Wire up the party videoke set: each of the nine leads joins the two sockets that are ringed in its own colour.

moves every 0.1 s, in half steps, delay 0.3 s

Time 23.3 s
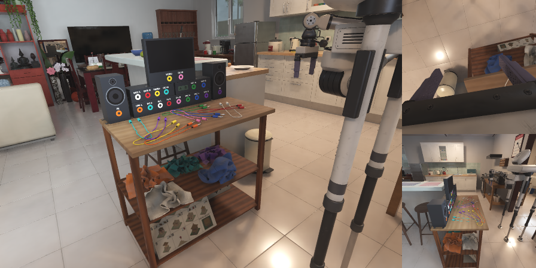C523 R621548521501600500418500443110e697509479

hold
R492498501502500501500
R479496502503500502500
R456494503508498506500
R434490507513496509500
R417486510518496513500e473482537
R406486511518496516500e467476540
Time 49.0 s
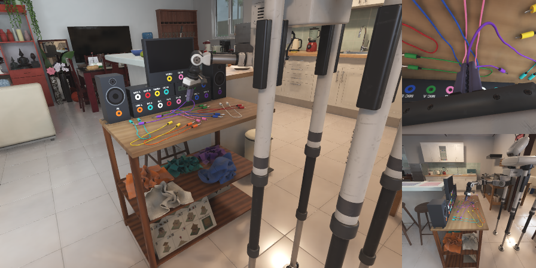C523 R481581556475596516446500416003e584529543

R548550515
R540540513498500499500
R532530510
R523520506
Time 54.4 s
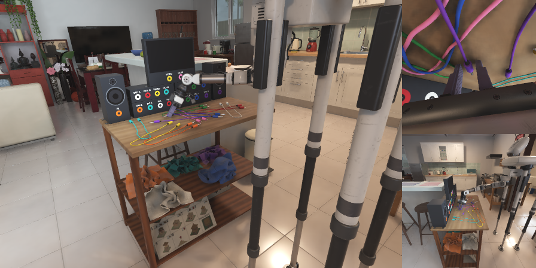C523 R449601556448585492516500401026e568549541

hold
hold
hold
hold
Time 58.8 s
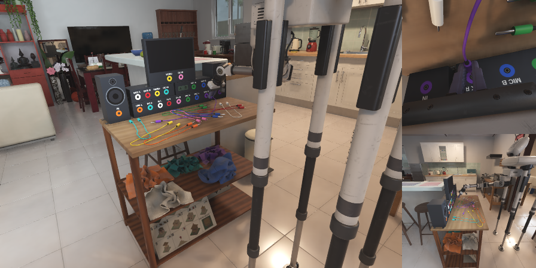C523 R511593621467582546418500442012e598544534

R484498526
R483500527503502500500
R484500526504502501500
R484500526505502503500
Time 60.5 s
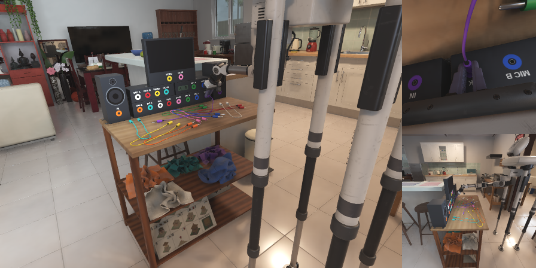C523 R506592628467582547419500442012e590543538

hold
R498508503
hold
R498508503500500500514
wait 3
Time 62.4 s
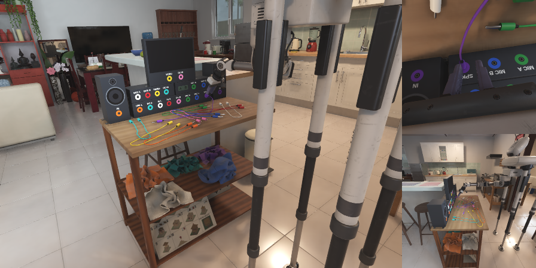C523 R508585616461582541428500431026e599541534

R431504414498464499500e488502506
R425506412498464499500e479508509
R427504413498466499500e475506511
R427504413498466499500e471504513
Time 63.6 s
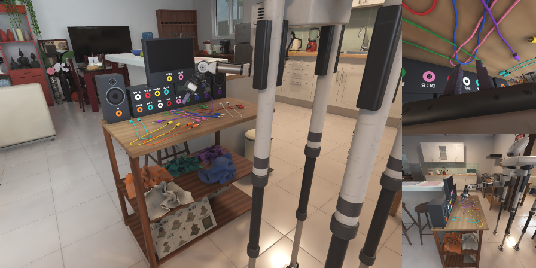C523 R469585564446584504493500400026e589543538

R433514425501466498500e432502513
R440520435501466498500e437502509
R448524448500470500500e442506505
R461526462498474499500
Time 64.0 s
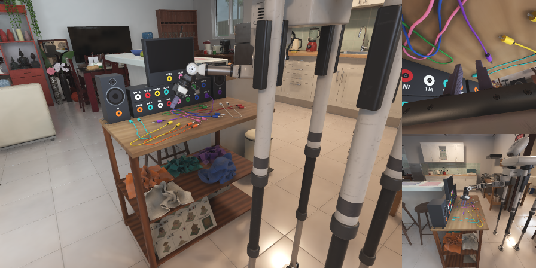C523 R454587547447584491517500401026e576544541

R471528475500480500500
R482522487500486500500
R491516496500492500500
R497508500500496500500
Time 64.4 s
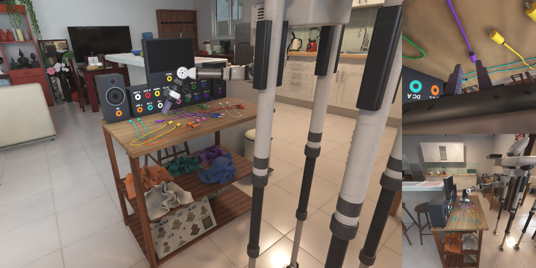C523 R445592537451585480537500407026e565545543

hold
hold
hold
R495508494
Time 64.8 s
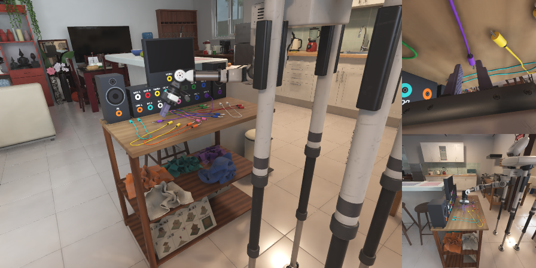C523 R443595536452585478542500409026e561547542

R490516490
R483526486500502500500
R482530487
R485526490
R492516494
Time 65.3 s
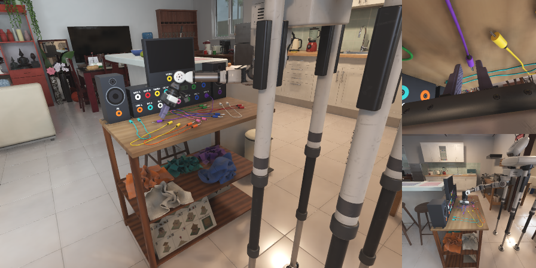C523 R442596535452585478542500409026e560548542

R497508498
hold
hold
R500502500501500498474
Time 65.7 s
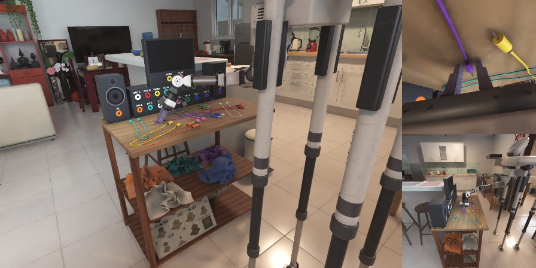C523 R439601533452585478541500409026e558550541

hold
hold
hold
hold
hold
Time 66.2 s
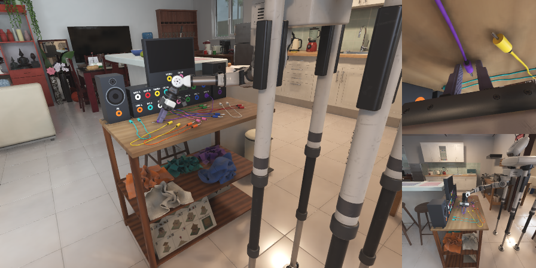C523 R439601533452585478541500409026e557550541

R499498502
R500494503
R508484506500502500500e509486504
R516470512499504502500e520480507
R525456520499510502500
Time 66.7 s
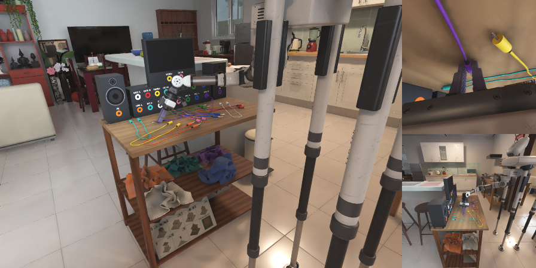C523 R439601533452585478541500409012e557550541

R536446528500514500500
R548444539500518500500
R560448553500522500500
R569458562500526500500e571478497
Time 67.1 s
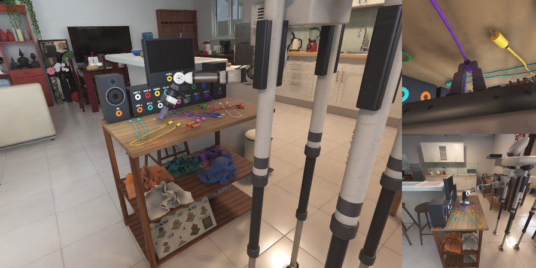C523 R442596535451585480538500407012e561547542

R576472569500528500500e575482492
R581484573500530500500e576490486
R585496578500530500500e576498480
R586500579500528500500e572500478
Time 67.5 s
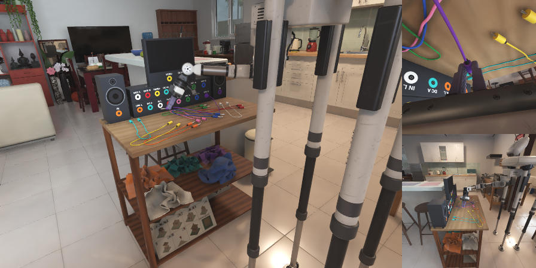C523 R453585545448585488523500403012e573543542

R588502580500528500500e566500476
R588502580500530500500e562500475
R586502579500530500500e555498475
R586504579500528500500e549500476
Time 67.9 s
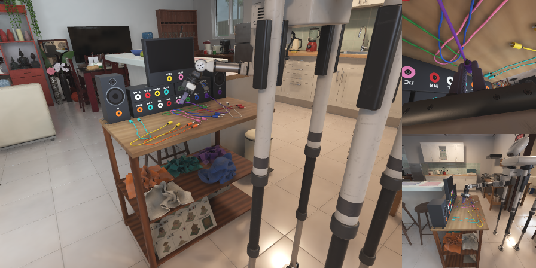C523 R470584560447585498503500400012e588541539

R586502579501528498500e543498477
R588502580501530498500e541498477
R586500579500530500500e534498480
R585502580500530500500e530498482
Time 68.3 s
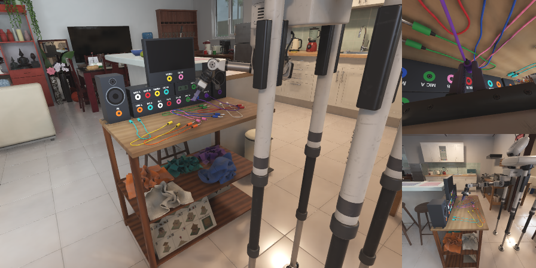C523 R487584576447585509483500401012e600541534

R585502580500528500500e526496484
R585502580500528500500e521494488
R586500579500530500500e517494490
R586500579501530498500e513494492
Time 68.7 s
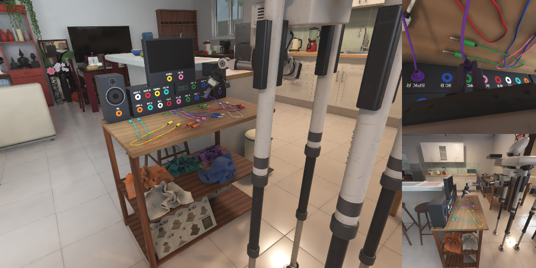C523 R505584592451585519463500407012e607541529

R585500580501530498500e508494496
R579504579501530498500e503492500
R567508575500528500500e494496505
R550514568500528500500e486498510
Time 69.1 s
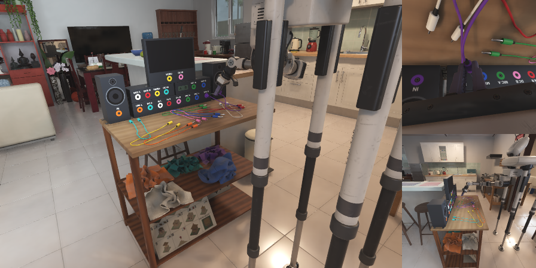C523 R522585608456585529445500416012e611540527

R533520560500528500500
R514522549503524500500
R500522537503520500500
R493520524501514498500
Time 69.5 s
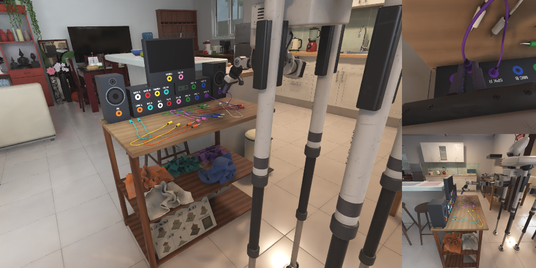C523 R536586623462585537430499429012e610539528

R491514516500510500500
R494508508500506500500
hold
hold
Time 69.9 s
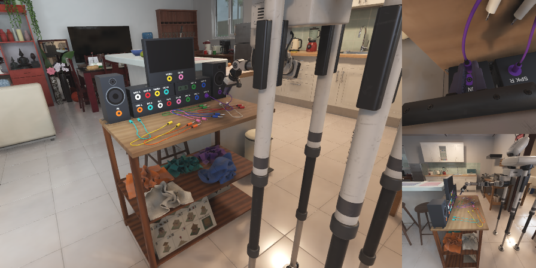C523 R537591632468585542420500440012e605540531

R500500500
hold
R499500502
R500498507
R498498516
R497496525
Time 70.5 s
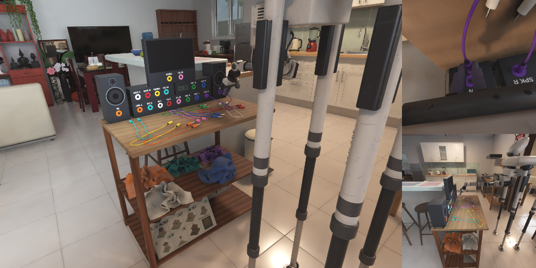C523 R536592633469585543419500442012e604541532

R492496529
R489496529
R485498524
R485500521
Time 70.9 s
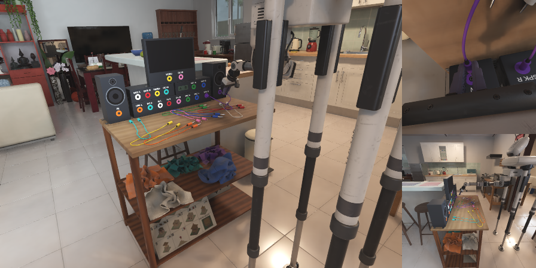C523 R536591636469585543419500442012e601540533

R485500521e473490513
R484500523502500501500
R483498524
R484500523503500502500
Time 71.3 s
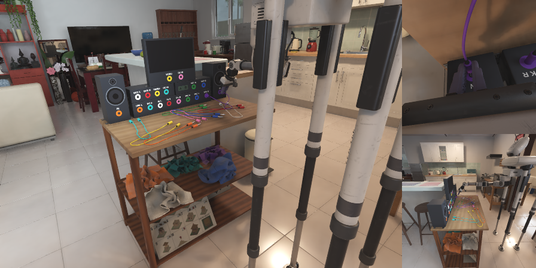C523 R533591641469585543419500442012e595540536

R481500526507500505500
R483500524
R486500520
R487500518506502502500
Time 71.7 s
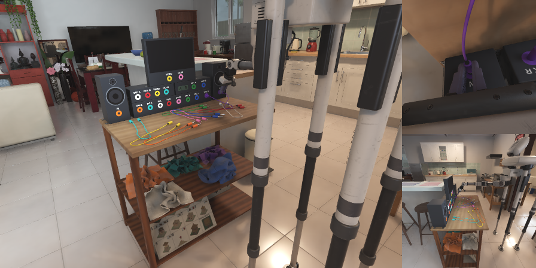C523 R531591644469585542419500441012e590538539

hold
R488500516
hold
hold
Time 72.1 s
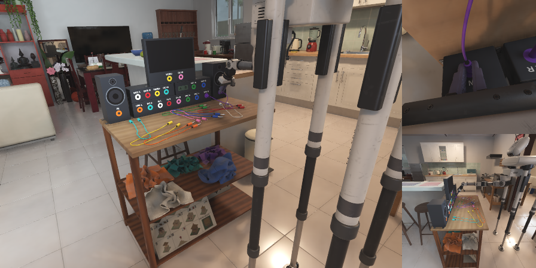C523 R530591645469585543419500442012e588538540

R494500508503500502500
R499500502502500501500
R500500500
R500500500500500500510
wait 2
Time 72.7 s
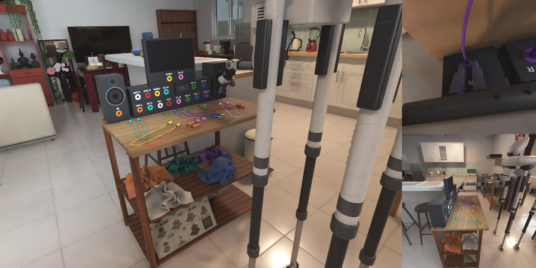C523 R530591645469585543419500442012e589538539

hold
R501500498
R502496497
R505492493
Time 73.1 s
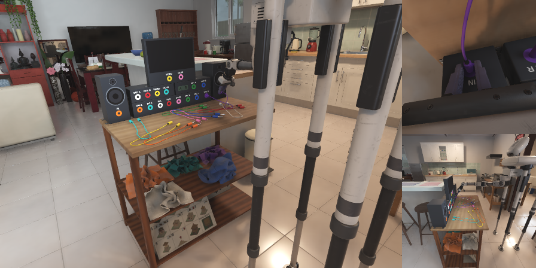C523 R530591645469585543419500442022e589538539

R510482485500498500500
R515476476500496500500
R514470463500490500500e547488482
R508470451500486500492e551488480
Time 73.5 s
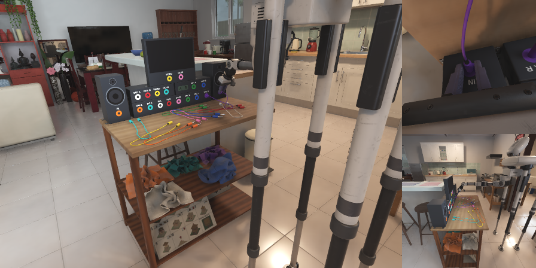C523 R531590644469585543419500442022e590538539

R496472440500482500500
R477478432500480500500
R456488427498476499500
R437496426498474499500e514502490
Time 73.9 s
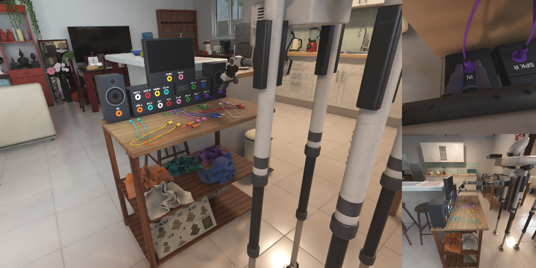C523 R533585638467585542422500437022e599536536

R422502427498474499500e501502498
R416504428499476502500e494508501
R413506426499474502500e485510507
R413508426500474500500e481508509
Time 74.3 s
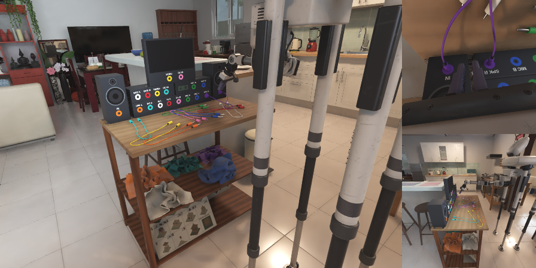C523 R525581623461585536433501426014e605537532

R413508426500474500500e477508511
R410506426499474502500e473508513
R412506427499474502500e470506515
R412506427500474500500e464506516
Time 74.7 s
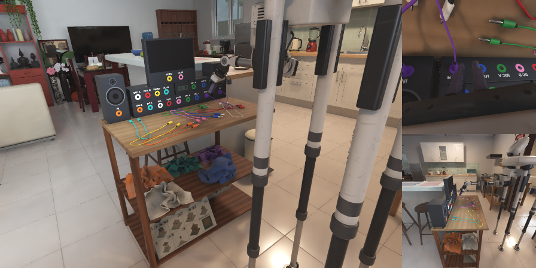C523 R509582609455585529447501415014e603538533

R413506426500476500500e461504517
R413506426500474500500e456506517
R417510431500474500500e453506518
R421514439500474500500e451506517
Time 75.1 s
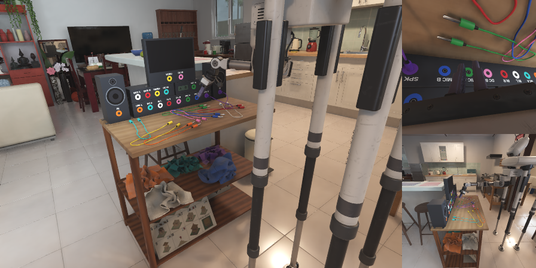C523 R491584594451585520463500407014e597540536

R430522447500476500500
R440526460500478500500
R455528473500482500500
R467526484499486502500
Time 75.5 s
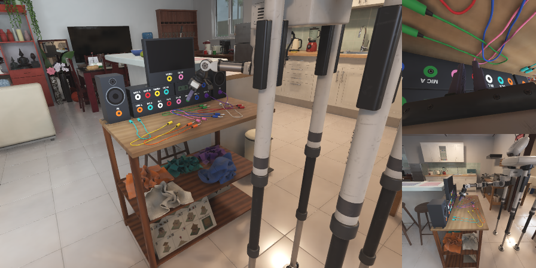C523 R474586580448585511480501402014e588541539

R480522493500490500500
R490518497500494500500
hold
R499504502
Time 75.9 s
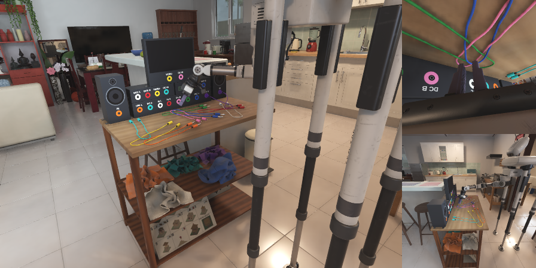C523 R464591574447585504493500400014e580544541

hold
hold
hold
R504492501
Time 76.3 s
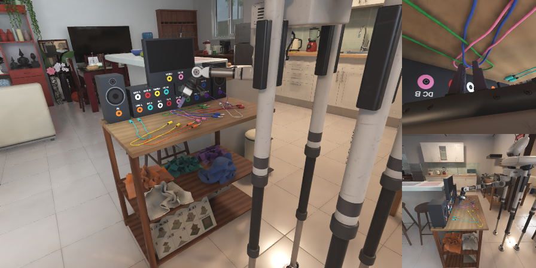C523 R463593573447585503496500400014e579545541

R507484500498498499500
R514476500
R517472500e517484500
R517474500e520484500
R513480502e516488499
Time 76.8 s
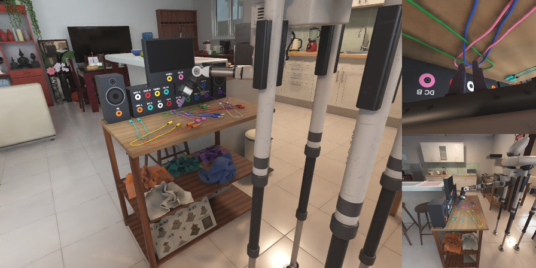C523 R463592574447585502496500400014e579545541

R507490500e508496499
Re503498500
hold
hold
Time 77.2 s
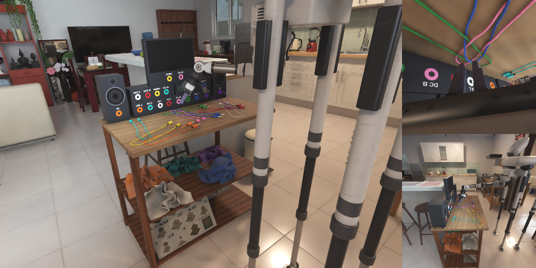C523 R467587574447585502497500400014e582542541

R493508503500506500500
R488518503502510501500
R477532505500518503500
R471540509500522500500
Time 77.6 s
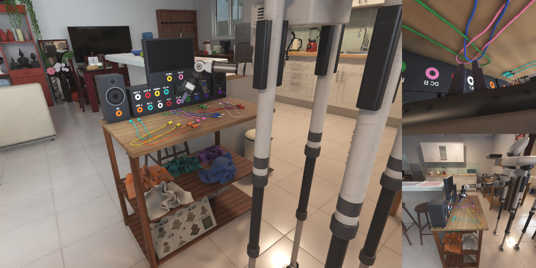C523 R467586574447585502496500400014e582542541

R467544511500522500500
R470542508500518500500e472512502
R475538507
R479532505500504500500
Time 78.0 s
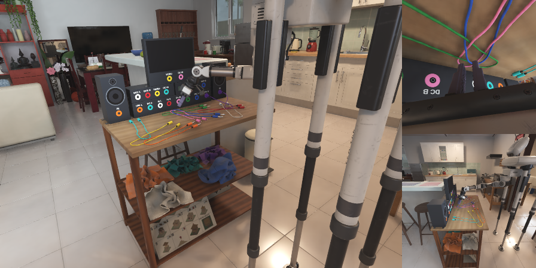C523 R462593575448585508484500401014e579544541

R485526504
R489516502
R494512501
R496512502500500500496
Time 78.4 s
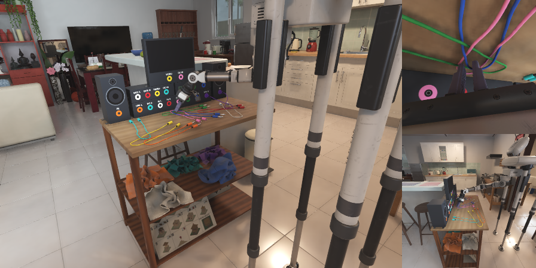C523 R457600576448585512477500403014e574547541

hold
R497510500
hold
R497512500498500499497
R497510498498500499497
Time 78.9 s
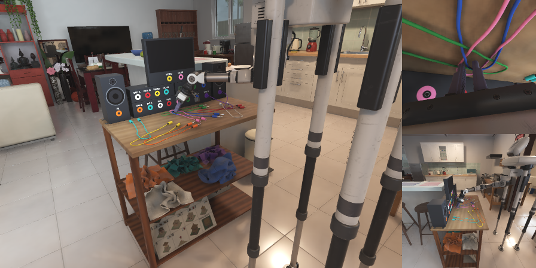C523 R456601577448585513477500403014e572548541

hold
R496510495497498500497
hold
hold
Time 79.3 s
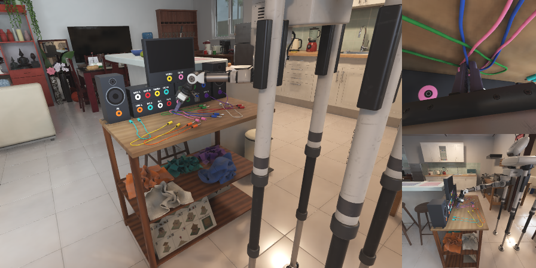C523 R457601577448585513476501403006e572548541

hold
hold
R498512489498498499505
R499510484497498498500
R503500482
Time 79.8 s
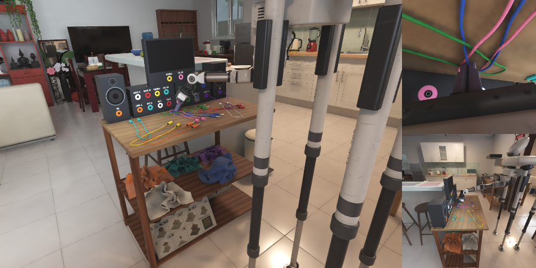C523 R456601577448584513476501403003e572548541

R507486483495498497500
R513464482495498494500
R517442483497500490500e509456511
R521424481497500488500e507440515
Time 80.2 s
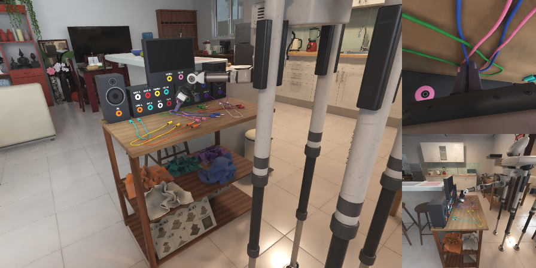C523 R457600575449585512477500403003e573548541

R525412479497500483500e504432515
R526402477494500481500e497426515
R529398477493500478500e491422513
R529392477493500478500e486420510
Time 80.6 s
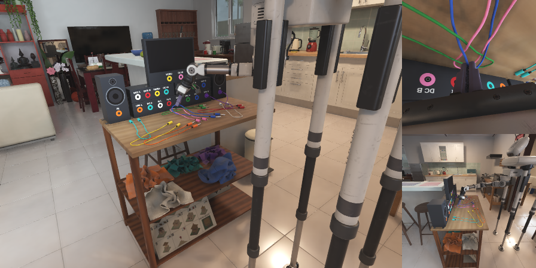C523 R460588572455589510477499403003e574540543

R529390477495500477500e484420508
R525392479495504479500e483418503
R522398479496510482500
R517400483495516487500
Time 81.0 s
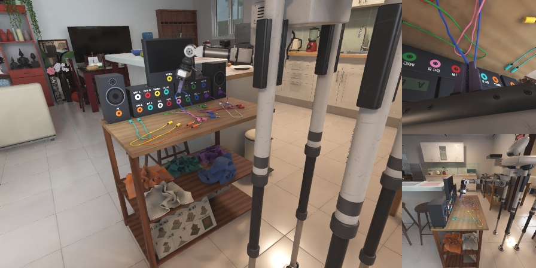C523 R466567567468595507477499403003e573525545

R515406486495520489500
R510414490496528492500e485440494
R505420493498534496500e486440492
R501424496500538497500e487444491
